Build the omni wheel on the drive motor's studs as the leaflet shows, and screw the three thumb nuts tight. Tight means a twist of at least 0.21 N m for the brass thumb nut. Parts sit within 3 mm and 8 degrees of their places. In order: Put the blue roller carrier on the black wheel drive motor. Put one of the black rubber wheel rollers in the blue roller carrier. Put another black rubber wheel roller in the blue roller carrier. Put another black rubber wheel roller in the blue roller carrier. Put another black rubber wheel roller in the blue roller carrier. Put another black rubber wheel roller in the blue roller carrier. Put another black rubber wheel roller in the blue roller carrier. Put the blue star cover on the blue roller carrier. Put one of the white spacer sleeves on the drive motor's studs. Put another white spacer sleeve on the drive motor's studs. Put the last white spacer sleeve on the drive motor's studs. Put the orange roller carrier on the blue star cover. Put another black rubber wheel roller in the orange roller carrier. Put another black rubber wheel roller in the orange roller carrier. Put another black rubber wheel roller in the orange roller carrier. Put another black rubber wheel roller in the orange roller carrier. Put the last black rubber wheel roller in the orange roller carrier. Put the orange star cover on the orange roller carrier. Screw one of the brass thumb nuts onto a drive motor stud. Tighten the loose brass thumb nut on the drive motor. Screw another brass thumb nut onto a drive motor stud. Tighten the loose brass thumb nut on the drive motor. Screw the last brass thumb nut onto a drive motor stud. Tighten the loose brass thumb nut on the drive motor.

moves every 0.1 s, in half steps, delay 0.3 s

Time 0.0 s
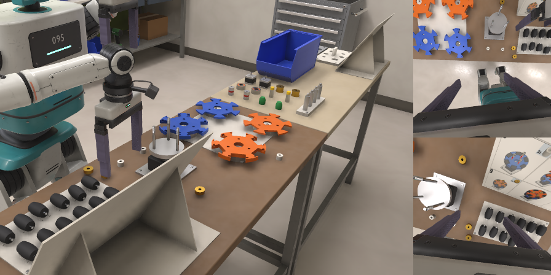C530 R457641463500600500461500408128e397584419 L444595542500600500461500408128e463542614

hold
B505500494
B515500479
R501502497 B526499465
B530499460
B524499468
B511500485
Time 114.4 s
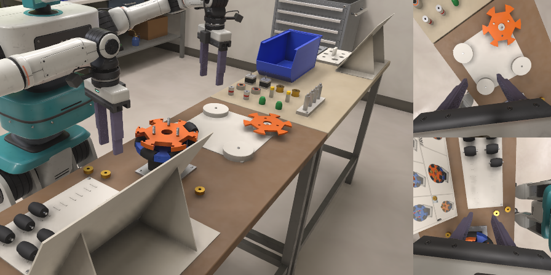C530 R448635466501600500430501571055e397576414 L514623570500600500555500416087e478571634

R421542443501486502500
R421540445499486503500e391516486
R421540445499488503500e389514496
R427538447501488502500e391514506
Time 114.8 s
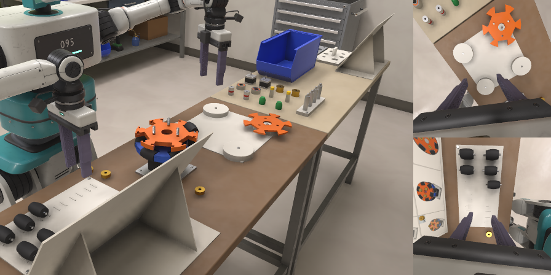C530 R430645453501600500422500563055e375583405 L514623570500600500555500416087e478571634

R444530461501490502500
R465520476498494501500
R484510489
R497502497
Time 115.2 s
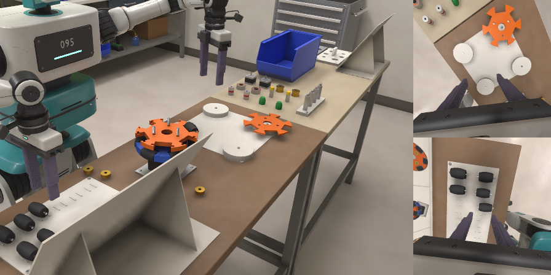C530 R413653441500600501417500555055e350586404 L514623570500600500555500416087e478571634

hold
hold
R500504500498500496500
R500510500497500493500
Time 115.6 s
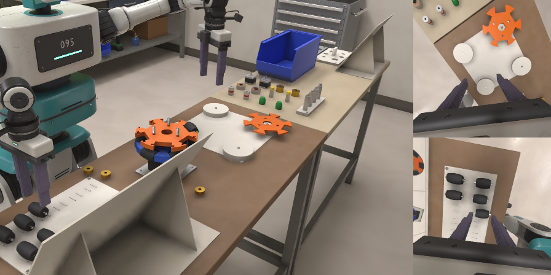C530 R410655439500600500416500554055e343587405 L514623570500600500555500416087e478571634

R498518501495500493500
R500522500495500493500
R500522500
R500520500
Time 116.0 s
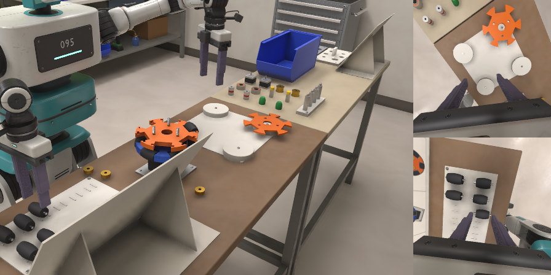C530 R410657439503600498416504554055e341588405 L514623570500600500555500416087e478571634

R500512500
hold
R500500500
R500500500500500500479
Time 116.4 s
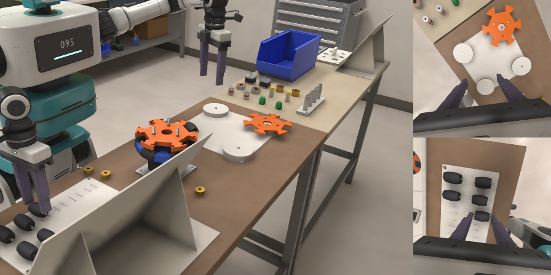C530 R410661439505600496416507553055e340589406 L514623570500600500555500416087e478571634

hold
hold
hold
hold
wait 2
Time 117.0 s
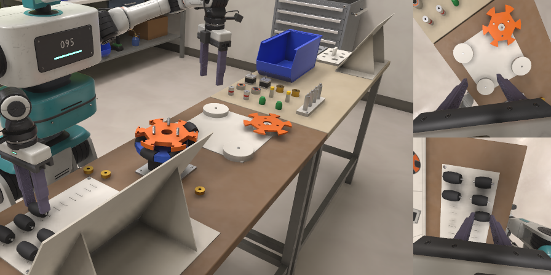C530 R410662439506600496416507553043e340589406 L514623570500600500555500416087e478571634

hold
R503480503
R510462509500498500500
R530452528500494500500
R550448550501490502500
R561446561499488503500
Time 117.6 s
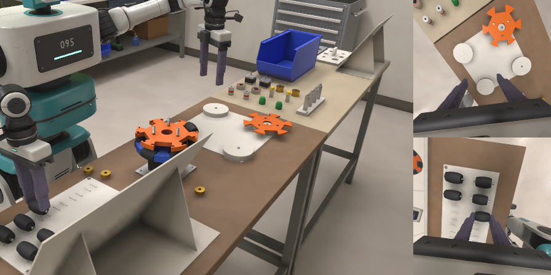C530 R411659439506600496416507553043e341589406 L514623570500600500555500416087e478571634

R565448563501488502500e621472502
R564448566501488502500e613464510
R563448564501486502500e606464519
R565448563502486499500
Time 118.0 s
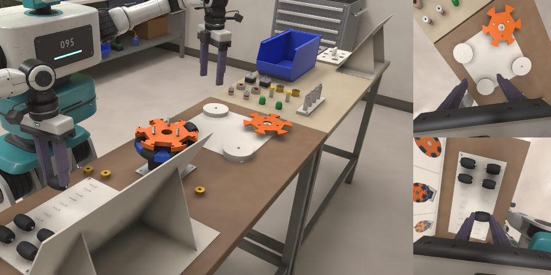C530 R422647451505600496412506547043e359586403 L514623570500600500555500416087e478571634

R565448565502488499500
R565448565501488502500
R564450566501488502500
R564452566502488499500
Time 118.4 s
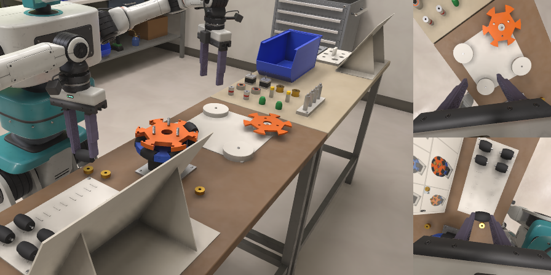C530 R436635465504600497407504537043e384578408 L514623570500600500555500416087e478570634

R566456567502486499500
R569466568500486500500
R572476571500486500500
R573484573502486499500
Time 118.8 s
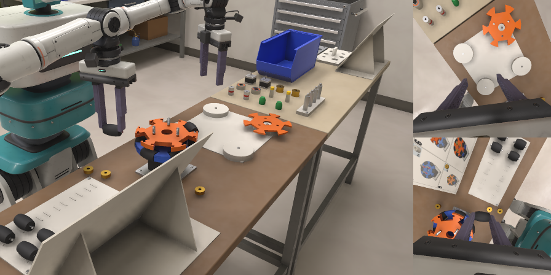C530 R451624480502600498404502528043e404571419 L514623570500600500555500416087e478570634

R575492572502486499500
R575496572502486499500
R573500573502486499500
R565506563501486497500
